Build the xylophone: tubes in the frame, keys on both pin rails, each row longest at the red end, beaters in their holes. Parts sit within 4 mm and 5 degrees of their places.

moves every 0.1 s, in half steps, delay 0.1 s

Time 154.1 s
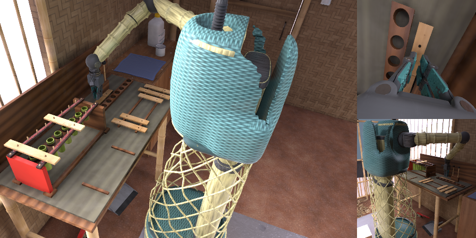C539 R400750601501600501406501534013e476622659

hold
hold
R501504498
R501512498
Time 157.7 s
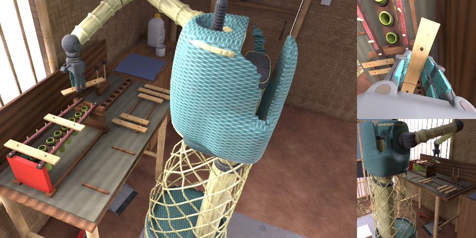C539 R388703553502600501435500576035e459595637

R471488381500546500500e442490412
R471490381500546500500
R470490378499546502500
R470490378500546503500
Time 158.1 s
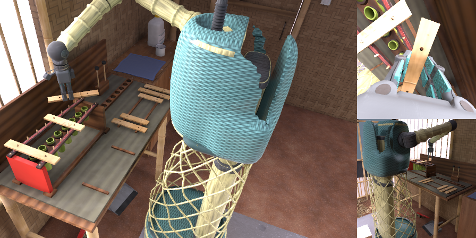C539 R381701527502600501464500593035e446593617

R469490380500546503500
R469488380499544502500
R471488381499542502500
R471490381500540500500
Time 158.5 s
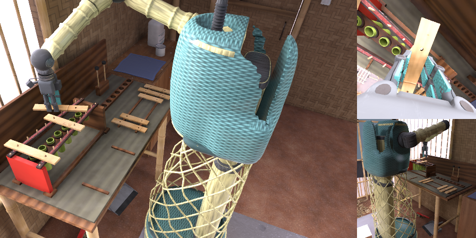C539 R374698498501600501501499600035e434592589

R471494381500538500500
R471498384500534503500
R474510396500528503500
R477524412499522502500
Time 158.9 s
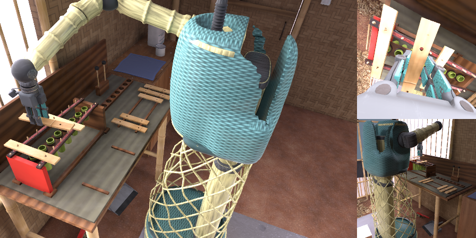C539 R368697476501600502525498597035e430594570

R484538439499514502500
R490544464499508502500
R494538488
R498526499
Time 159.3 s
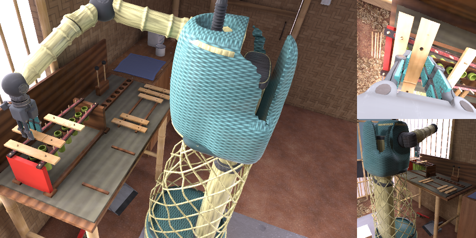C539 R365705464501600501534498594035e427602555

R500512503
hold
hold
hold
R502506501
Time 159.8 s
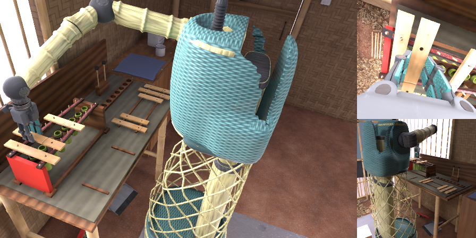C539 R365707464501600501534499594035e427603555

R502512501
R503516500
R501516498
R500516500
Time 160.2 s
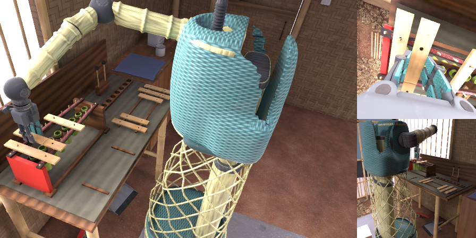C539 R365708464501600501534499594035e427604555

R500516500
R502518501
R502520501
R500520500
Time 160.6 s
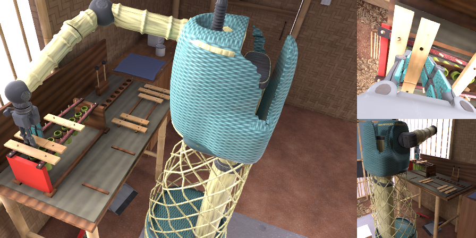C539 R365712464501600501534499594035e427606554

R500516500
hold
hold
R500504500500502500510
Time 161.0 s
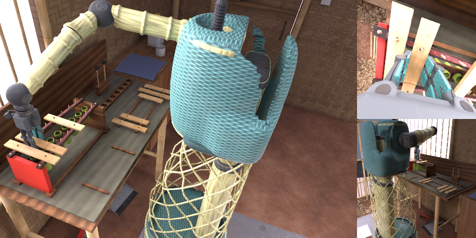C539 R365714464501600501534499594035e426608554

R500504500500502500504
hold
hold
R501500498
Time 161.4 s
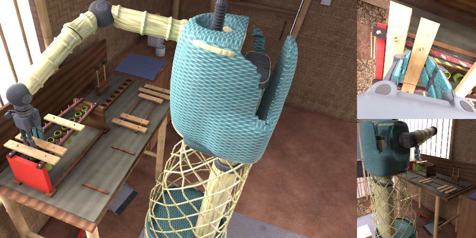C539 R365715464501600501535499594040e426608554

R500488500
R500472500
R502446504
R508426509
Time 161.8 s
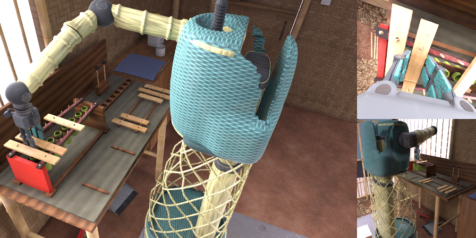C539 R365712464501600501535499594040e427606554

R519420525
R531430542
R545452566
R559470584500498500509
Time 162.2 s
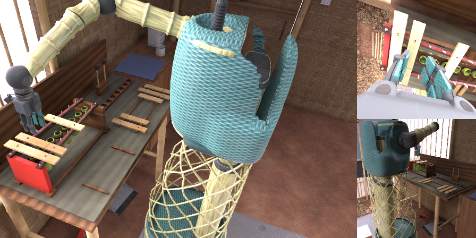C539 R369696469500600501535499594040e429594562

R568490598
R575506606
R576520607
R575526606
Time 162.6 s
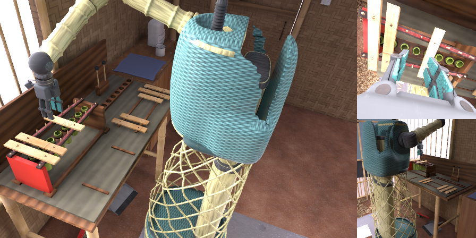C539 R385693492499600501534500594049e438582589

R574530603
R575530606
R575530606
R575530606
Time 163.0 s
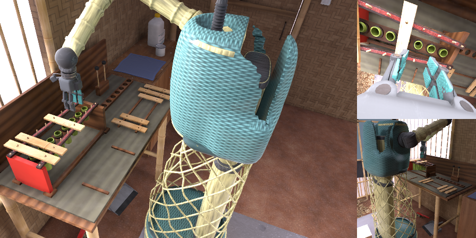C539 R399697511500600501534500594049e444579604

R576530604
R576530604
R574528603
R573528605
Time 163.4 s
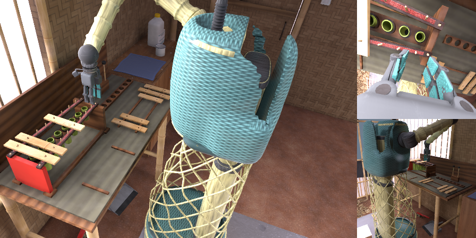C539 R415703534500600500534500594049e456577623

R573528605
R573528602
R574528603
R573528605e593512585
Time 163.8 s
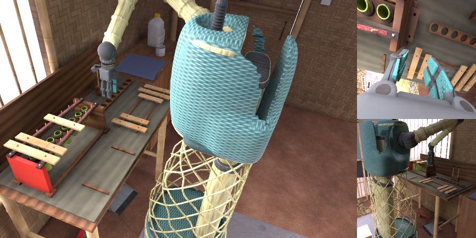C539 R431709557500600500534500594049e471577642

R572528604e599516584
R572528604e607516581
R572528604
R574528603
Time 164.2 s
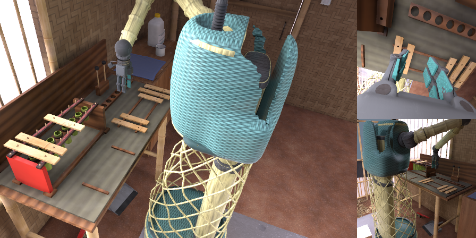C539 R447714579500600500534500594049e492581660

R573528605
R572530604
R572532606
R572536604e651546544
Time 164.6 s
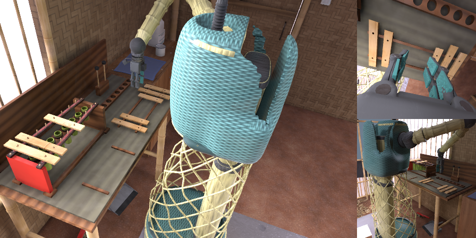C539 R463720602500600500534500594049e520588675

R570546600e645556534
R566556597e634558523
R555564583504500498500e605556515
R544572567
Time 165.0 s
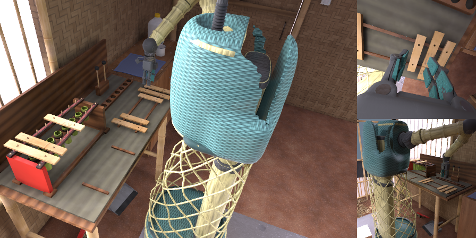C539 R480731625500600499534501594049e557603684

R528570545
R513562525
R504546511
R502528501
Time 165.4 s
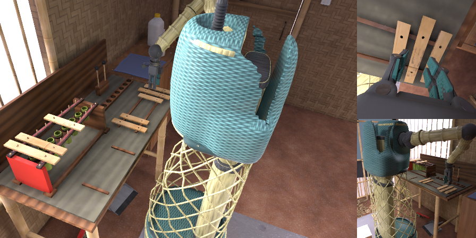C539 R485744633501600500534499594049e559609685

R500512500
R500504500
hold
hold
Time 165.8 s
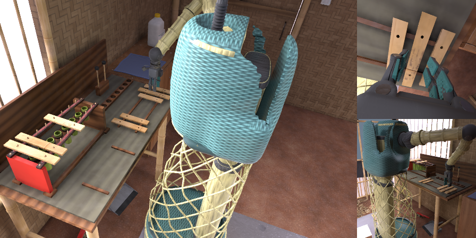C539 R486747634501600501534499594049e557609685

hold
hold
R498502499
R497502498
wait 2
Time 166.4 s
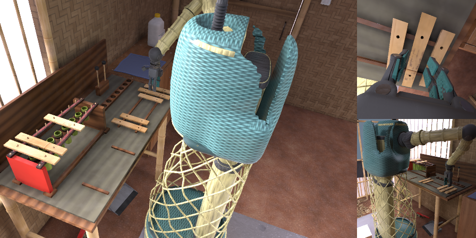C539 R485747634501600501534499594049e556609685

hold
R502512497
R504524495
R504530495
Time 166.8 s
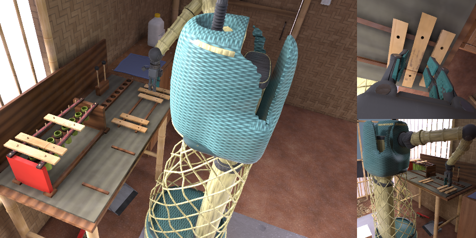C539 R485748633501600501534499594049e555609685

R504532495
R504532495
R501530496
R500518497
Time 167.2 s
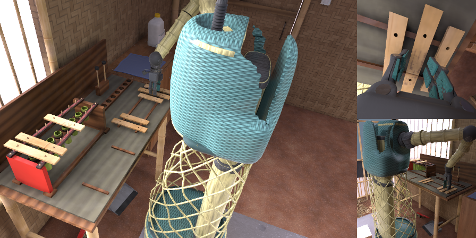C539 R486755633501600501534499594049e549612685

R500506500500500500482
hold
hold
hold
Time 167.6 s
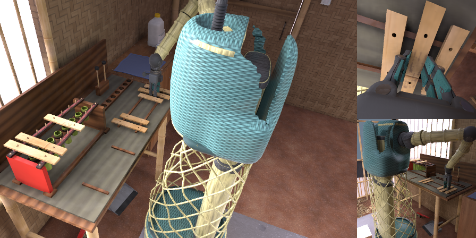C539 R486756633501600501534499594035e548612685

R498500499
R498488499500500500492
R500472497
R498446493e554488499
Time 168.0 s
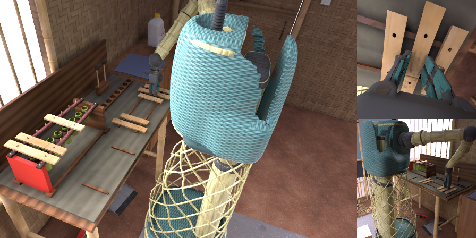C539 R486755633501600501534499594035e549612685

R492426484e555482497
R475418460e506464495
R455420437e451446492
R441434416e400436486
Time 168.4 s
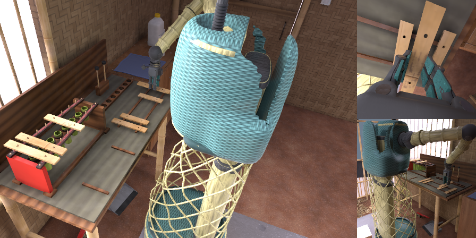C539 R484741629501600501534499594035e557608685

R434448403
R433458394
R430464395
R430466395
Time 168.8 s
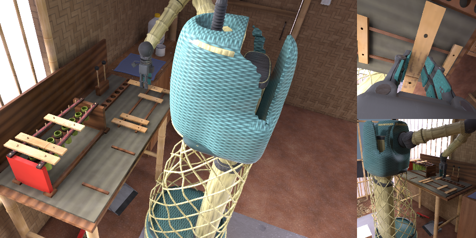C539 R470728610502600502534498594035e529595680

R428468396
R428468396
R428466394e392472437
R430466395
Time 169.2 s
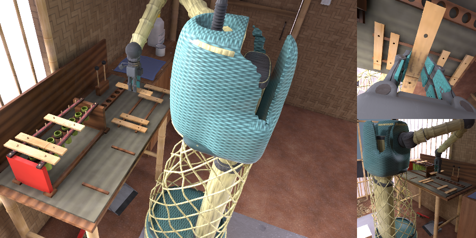C539 R455721588502600502534498594035e500587667

R430468398
R427468398
R426468397
R428466396
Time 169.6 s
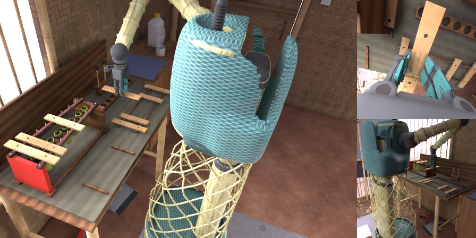C539 R438713563502600502534498594035e473581646

R428466396e432486424
R429468399
R429468399
R428466396
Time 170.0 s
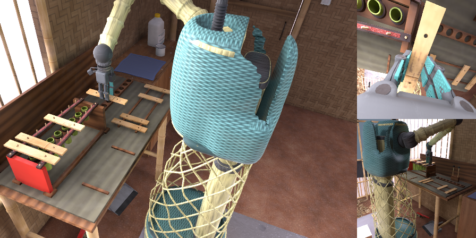C539 R425706544502600502534498594035e462579633

R430468398
R428468396
R429468399
R429468399
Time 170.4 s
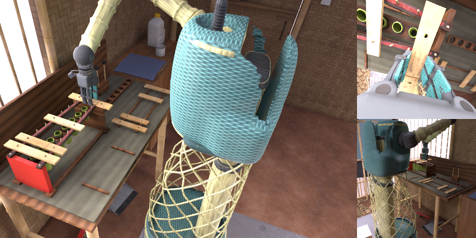C539 R409699521502600502534498594035e449578614

R430472398e460510418
R430478398
R428484396
R429496399
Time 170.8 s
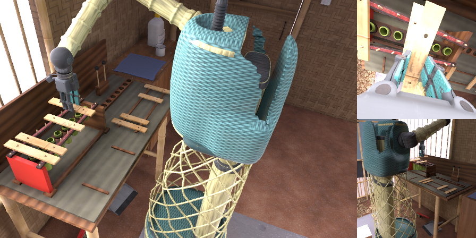C539 R394692500502600502534498594035e440581595

R434512406
R444532421
R457546441
R473556464
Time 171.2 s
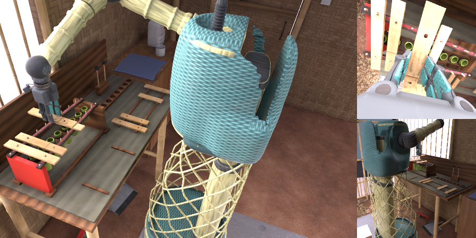C539 R380694479502600502534498594035e432588575

R485556481
R494544495
R499530502
R500516503
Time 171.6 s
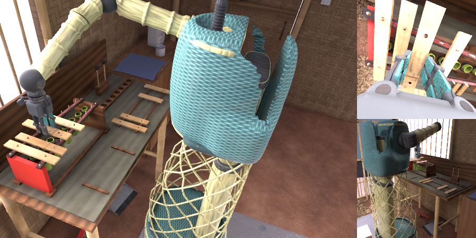C539 R376705474501600501534498594035e429597567

hold
R500500500
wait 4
R502502501
hold
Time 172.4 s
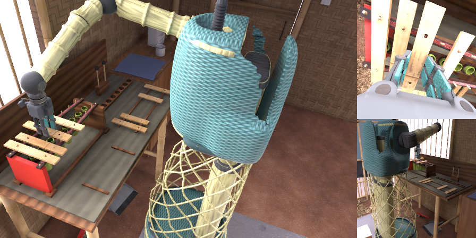C539 R376706474501600501534498594035e429597568

hold
hold
R501506498
R502510497
R502514497499500502500
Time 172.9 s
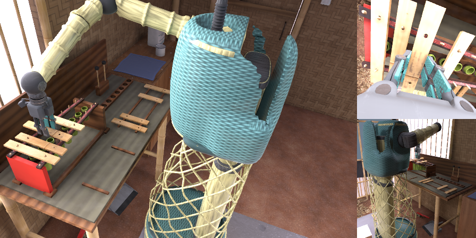C539 R377707474501600501534498594035e429598567

R503516500
R502516501
R500516500500502500500
R500518500
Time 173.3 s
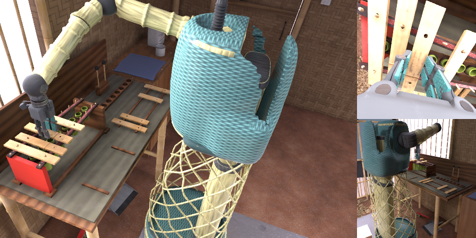C539 R377710474500600501534499594035e429599567

R501520498
R502520501
R502516501
R500510500
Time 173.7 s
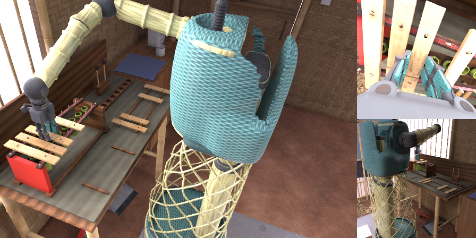C539 R377714474500600501535499594035e428601567

hold
hold
R500504500500500500510
R500504500500500500504
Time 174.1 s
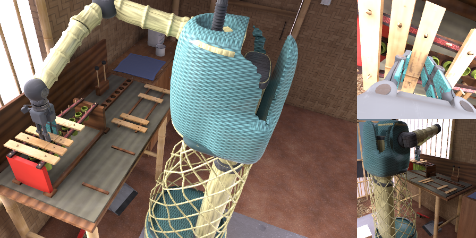C539 R377714474500600501535499594035e428602566

hold
hold
R501494498
R501482498
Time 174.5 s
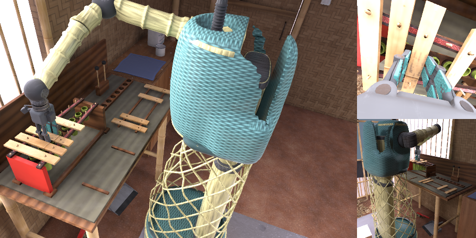C539 R377714474500600501535499594040e428602566

R502462501
R504442505
R515434514
R529436528
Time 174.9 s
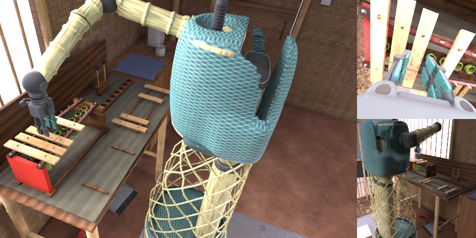C539 R378704474500600501535499594040e429597568

R548454545500500500510
R567476564
R578500576
R583518582
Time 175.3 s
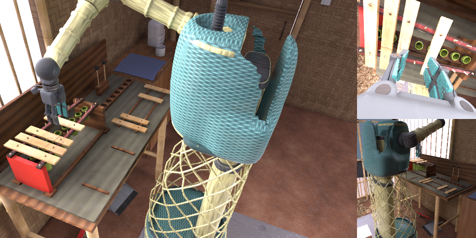C539 R389696485499600501535499594050e434586580

R586530585
R585534583
R585536583
R586538582501498498500
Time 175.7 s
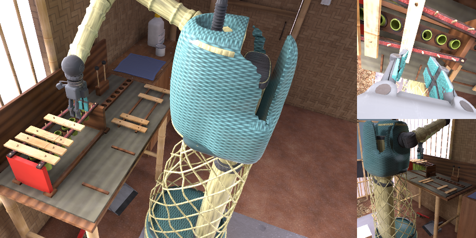C539 R407701503499600501535500594050e441580596

R584540581
R584540581
R583542579
R581548578e531510565
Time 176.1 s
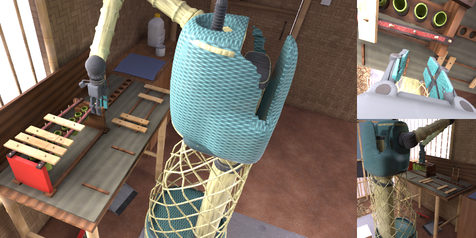C539 R425709521500600501534500594050e448578610

R578554576e528518562
R576560574
R572568571500500497500
R565574563
